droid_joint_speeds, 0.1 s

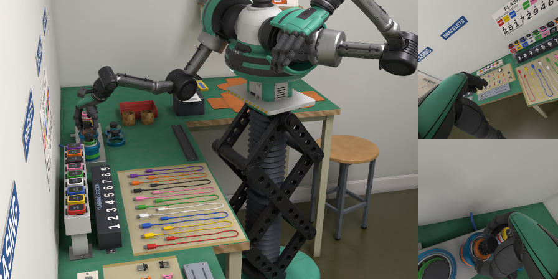R joints 31 10 -17 87 -19 -102 71, 548 -264 905, 0 1 -100, 43 -90 -1, 51, tips 15 13 124, 24 79 126, 6 79 125, -9 41 58, -21 40 52. L joints 97 123 -49 119 111 -92 3, 236 476 1279, 0 0 -100, -100 0 0, 96, tips 15 12 123, 21 -106 124, 4 -106 125, -13 -107 122, -28 -104 102. Torso joints 329. Base. Camera 1032 1515 1634, -44 -81 -39, -88 48 0

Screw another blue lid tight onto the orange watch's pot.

[0.54, -0.42, 0.32, -0.96, -0.35, -0.61, 1.24, 0.63, 0.000, 0.000, 0.000, 0.000, 0.000, 0.000, 0.000, 0.000, 0.000, 0.000, 0.000, 0.000, 0.000, 0.000, 0.000, 0.00, 0.00, 0.01, 0.01, 0.00, 0.00, 0.01, 0.00, 0.000, 0.000, 0.000, 0.000, 0.000, 0.000, 0.000, 0.000, 0.000, 0.000, 0.000, 0.000, 0.000, 0.000, 0.000, 0.000, 0.000, 0.000, 0.00]
